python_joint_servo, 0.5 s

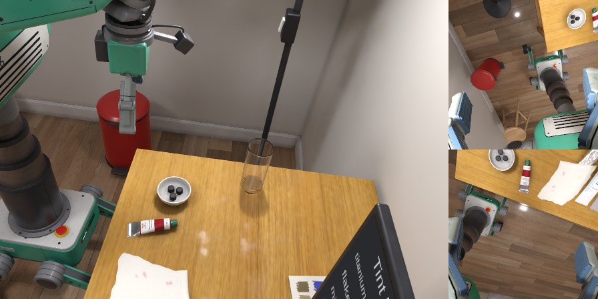R joints 143 30 59 101 -46 -87 44, 436 -191 364, -3 -3 -100, 20 -98 2, 116. L joints 154 11 45 69 -27 -98 35, 480 159 510, 0 0 -100, 0 -100 0, 116. Torso joints 237. Base. Camera 609 -657 769, -1 70 -71, 99 13 11
right.servo_j([2.500, 0.525, 1.032, 1.755, -0.802, -1.522, 0.773])
right.gripper.move(0.116)
left.servo_j([2.682, 0.200, 0.788, 1.197, -0.464, -1.717, 0.619])
left.gripper.move(0.116)
torso.move(0.237)
base.move(0.000, 0.000, 0.000)

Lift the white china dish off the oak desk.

right.servo_j([2.309, 0.414, 1.044, 1.755, -0.917, -1.433, 0.529])
left.servo_j([2.683, 0.200, 0.788, 1.194, -0.463, -1.720, 0.618])
torso.move(0.236)
